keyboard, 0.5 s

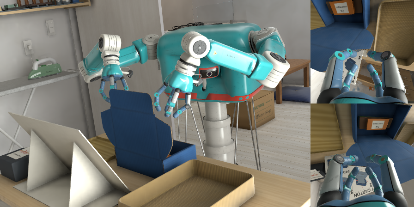R -189 343 1415, 0 90 -44, 3 -44 -90, 28, tips 0 -22 121, 20 0 121, 0 20 121, -19 0 121. L -2 336 1163, -48 88 1, 88 47 -3, 38, tips 0 25 123, 26 0 123, 0 -26 123, -26 0 123. Base. Camera 584, -3 26 97, 99 12 0

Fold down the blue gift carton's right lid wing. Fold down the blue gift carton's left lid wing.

R> a46 r6 s10 k2 e1 l1 z10 thumb 0 -9 3 index 13 0 5 middle 0 13 5 ring -13 0 5
